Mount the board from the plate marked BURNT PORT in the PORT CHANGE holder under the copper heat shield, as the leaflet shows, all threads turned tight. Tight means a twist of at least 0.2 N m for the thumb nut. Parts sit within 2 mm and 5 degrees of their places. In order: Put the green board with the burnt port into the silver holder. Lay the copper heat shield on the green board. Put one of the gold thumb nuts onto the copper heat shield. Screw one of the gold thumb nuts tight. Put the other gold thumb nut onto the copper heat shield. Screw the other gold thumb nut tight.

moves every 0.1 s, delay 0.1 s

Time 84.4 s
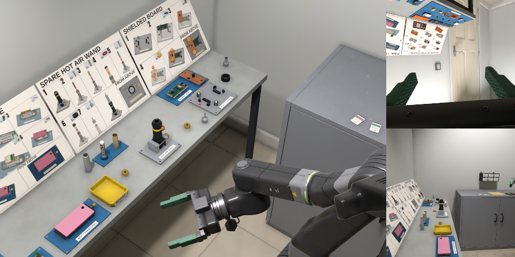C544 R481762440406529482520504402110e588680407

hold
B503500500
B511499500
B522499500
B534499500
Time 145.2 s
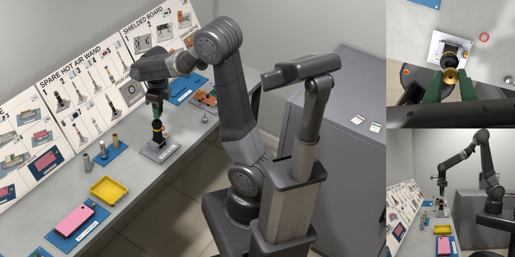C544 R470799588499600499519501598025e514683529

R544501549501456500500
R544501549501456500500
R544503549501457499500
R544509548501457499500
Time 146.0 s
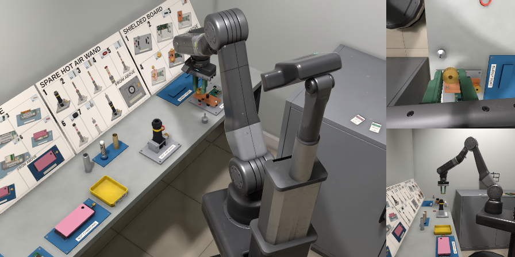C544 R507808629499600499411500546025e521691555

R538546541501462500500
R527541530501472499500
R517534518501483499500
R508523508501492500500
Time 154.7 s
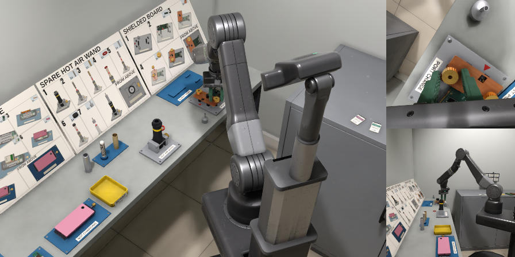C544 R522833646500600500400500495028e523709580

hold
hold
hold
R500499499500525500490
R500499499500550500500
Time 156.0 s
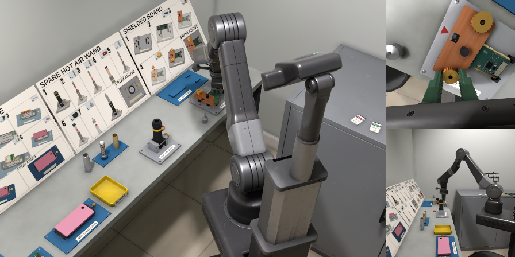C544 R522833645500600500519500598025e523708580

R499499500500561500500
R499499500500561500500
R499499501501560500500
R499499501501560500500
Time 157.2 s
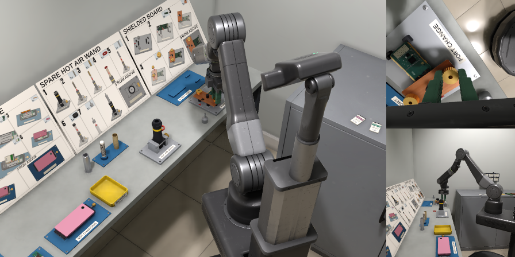C544 R521833645500600500515500401025e523709580

R501499500500561500500
R501499500500560500500
R501499500500560500500
R500499499500557499510
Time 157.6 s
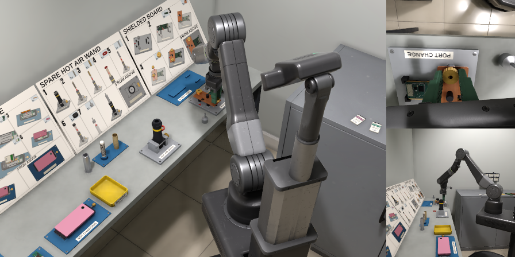C544 R522833646499600500441499419025e523709580

R500499499500536499509
R500499499500513500500
hold
hold
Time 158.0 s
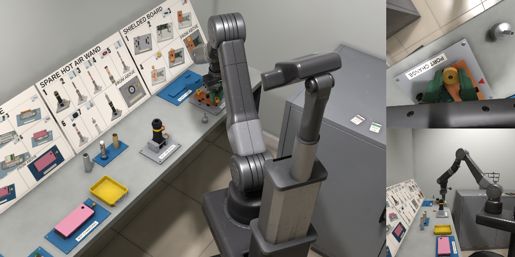C544 R522833646500600500412500452028e523709580

hold
R500499499500496500500
R500499499500475500500
R500499499500453500500
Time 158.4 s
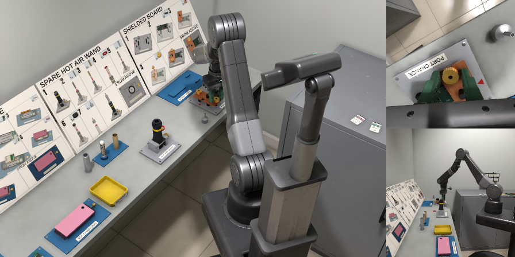C544 R522833646500600500421500439034e523709580

R500500499500442500500
R500500499500440500500
R500499499500439500500
R501499499500439500500
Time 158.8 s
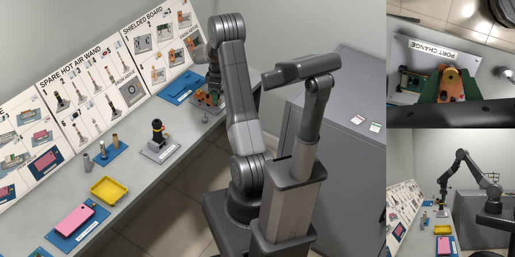C544 R522833645500600500484500401034e523709580

R501499499500439501500
R500499500500440501500
R500499500500440500500
R500500499501439500500
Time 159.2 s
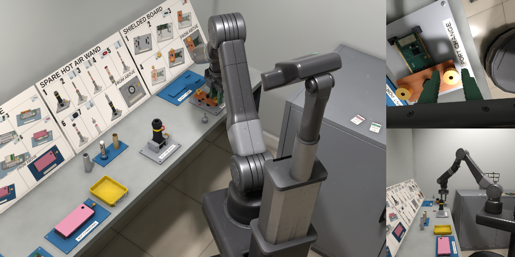C544 R522833646500600500567500426034e523709580

R500500499500439500500
R500499499500439500500
R500499499500439500500
R500499499500440500500
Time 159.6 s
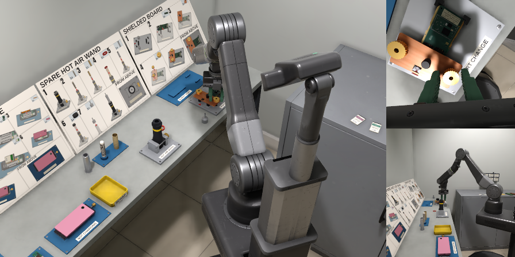C544 R522833645500600500598500518034e523709580

R500499499500440500500
R500499499500439500500
R500499499501439500500
R500499499501440500500
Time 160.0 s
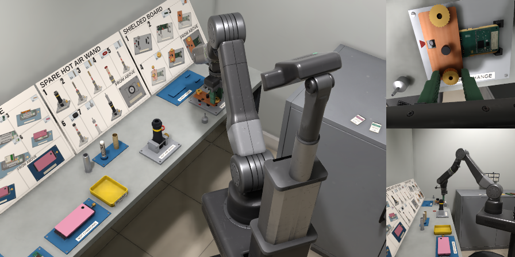C544 R522833645500600500557500582034e523709580

R500499499500440500500
R500500500500439500500
R501500500500439500500
R501499499500440500500
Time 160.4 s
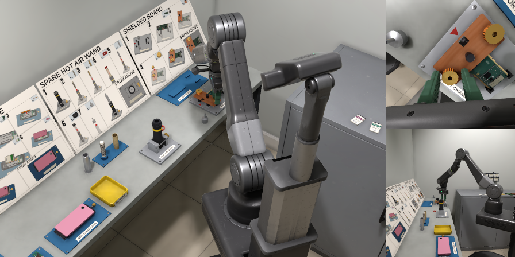C544 R522833646500600500471500596034e523709580

R500499499500440500500
R500499499501439500500
R500499499501439500500
R500499499500444500484
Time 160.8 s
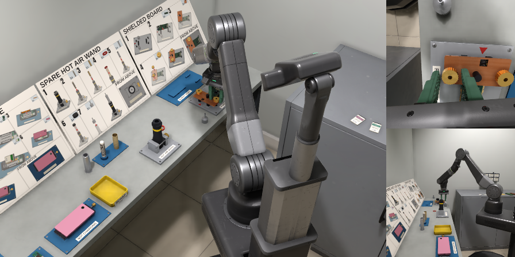C544 R522833646500600500407500537034e523709580

R500499499500464500500
hold
hold
R500500500500500500500
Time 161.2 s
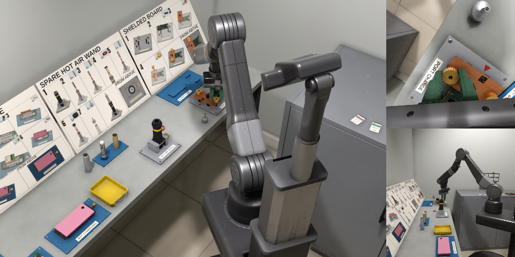C544 R522833645500600500400500495025e523708580

hold
hold
R500500499500500500490
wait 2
R500500499500525500500
R500500499500550500500
R500500499500560500500
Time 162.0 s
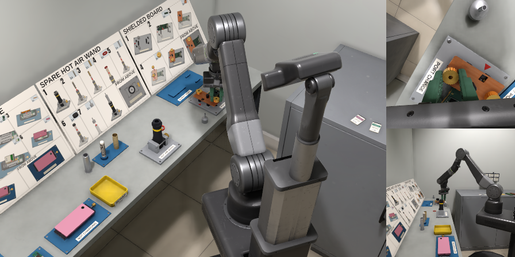C544 R522833645500600500400500508025e523709580

R500500500500560500500
R500500500500561500500
R500500500500561500500
R499500500500561500500
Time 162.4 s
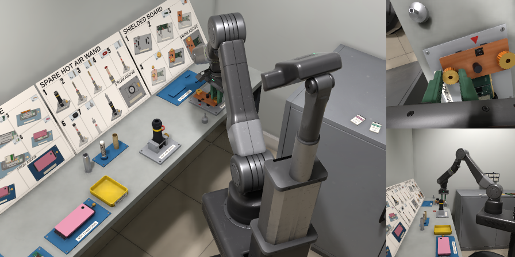C544 R522833645500600500454500589025e523709580

R499500500500561500500
R499500500500560500500
R499500500500560500500
R499500500500561500500
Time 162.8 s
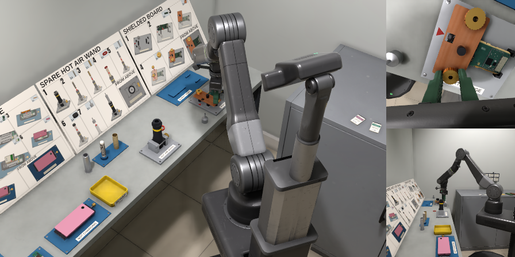C544 R522833645500600500530500595025e523709580

R499500500500561500500
R500500500501560500500
R500500500501560500500
R500500500500561500500
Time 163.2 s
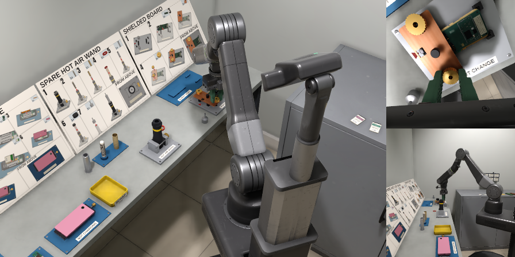C544 R522833645500600500597500526025e523709580

R500500500500561500500
R500500500501561500500
R500499500501561500500
R500499500501560500500
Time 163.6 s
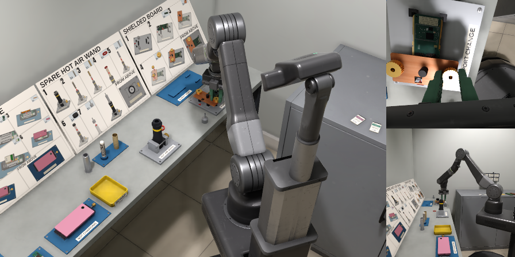C544 R522833645500600500586500450025e523709580

R500499500500560500500
R500500500500561500500
R500500500501561500500
R500499500501561500500
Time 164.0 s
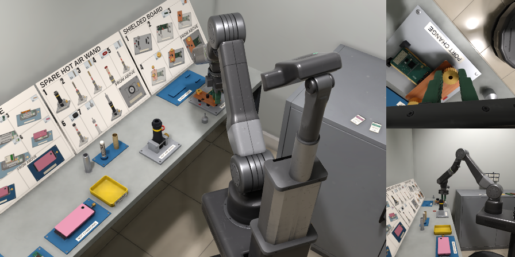C544 R522833645500600499515499401025e523709580

R500499500500561500500
R500499500500561500500
R500499500501556500510
R500499500501535500509
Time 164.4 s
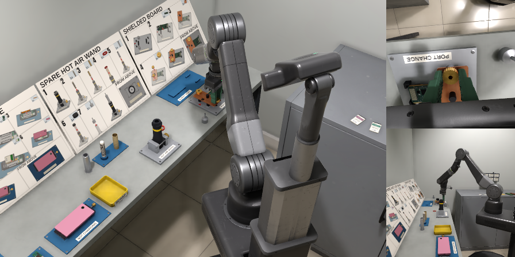C544 R522833645500600499432499427025e523709581

R500499500500513500500
hold
R500500499
hold
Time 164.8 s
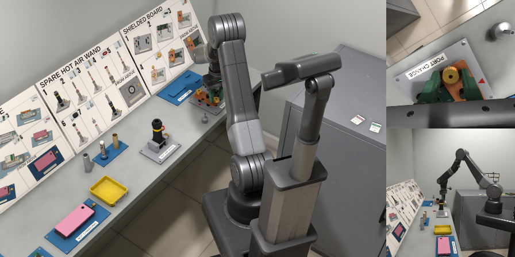C544 R522833646500600500412500452034e523709581

R500499498501496500500
R500499499501475500500
R500499499500453500500
R500500500500442500500
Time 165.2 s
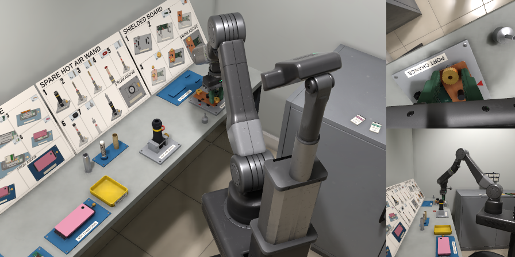C544 R522833645500600500421500439034e523709580

R500499499500440500500
R501499499500439500500
R500499499500439500500
R500500499500439500500
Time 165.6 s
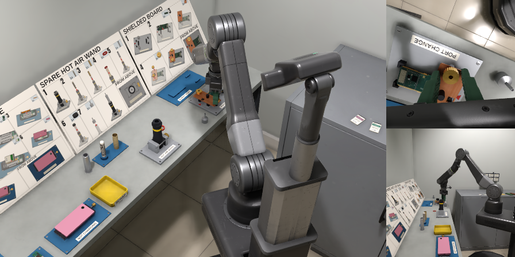C544 R522833645500600500496500400034e523709580

R500499499500439500500
R500499499500440500500
R500499500500440500500
R500499500500439500500
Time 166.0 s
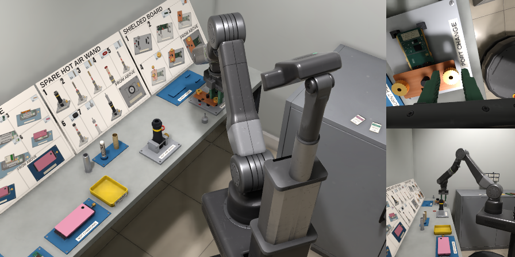C544 R522833645500600500575500434034e523709580

R500499499500439500500
R500499499500440500500
R500500499500440500500
R501500499500439500500
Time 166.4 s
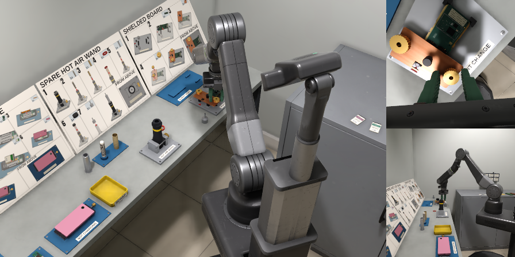C544 R521833646500600500596500529034e523709580

R501499499500439500500
R500499499500439500500
R500499499500440500500
R500500499500440500500
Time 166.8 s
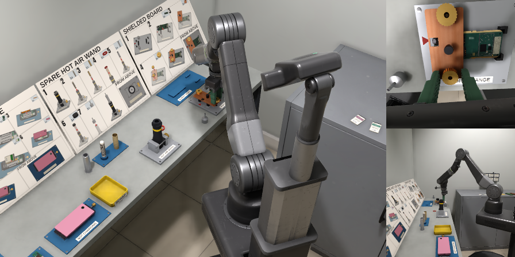C544 R522834646500600500537500593034e523709580

R500499499501439500500
R500499499501439500500
R500499499500440500500
R500499500500440500500
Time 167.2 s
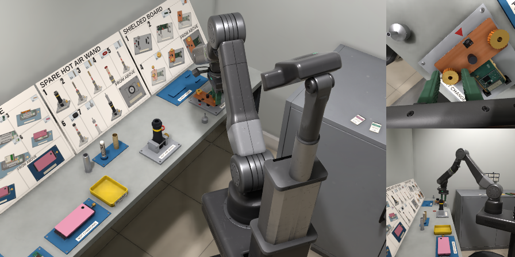C544 R522833645500600500451500587034e523709580

R500499500500439500500
R500499499500439500500
R500500499500444500484
R500500499500464500500
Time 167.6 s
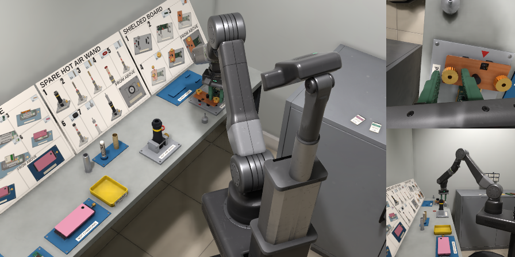C544 R522833646500600500404500527034e523709580

hold
hold
hold
R500499499
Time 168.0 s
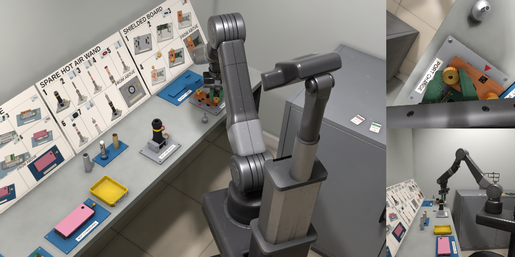C544 R522834646500600500400500495025e523709581

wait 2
R500499499500525501490
R500499499500550501500
R500499499500559500500
R499499499500560500500
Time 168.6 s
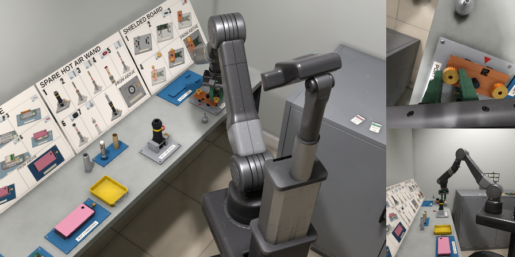C544 R522834646500600500405500530025e523709581

R499499499500561500500
R499499499500561500500
R499499499500560500500
R499499500500560500500
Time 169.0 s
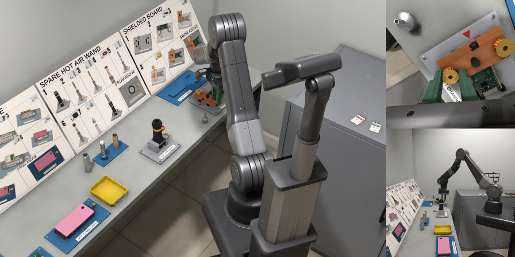C544 R522834645500600500464500593025e523709580

R499499500500561500500
R499499500500561500500
R499499500500561500500
R499499500500560500500
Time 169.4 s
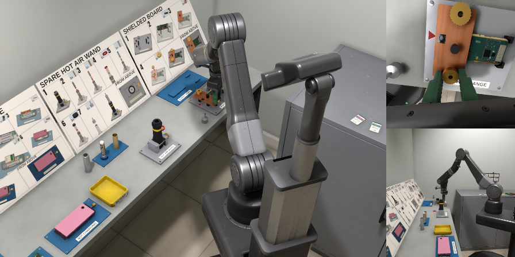C544 R522834645500600500560500580025e523709580

R499499501500560500500
R499499501501561501500
R499499501501561500500
R500499500501561500500
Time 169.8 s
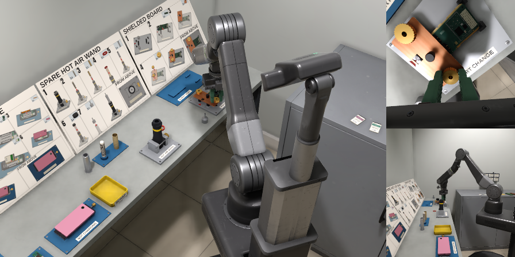C544 R522834645500600500599500515025e523709580

R500499500500561500500
R500499500500560500500
R500499500501560500500
R500499500501561500500
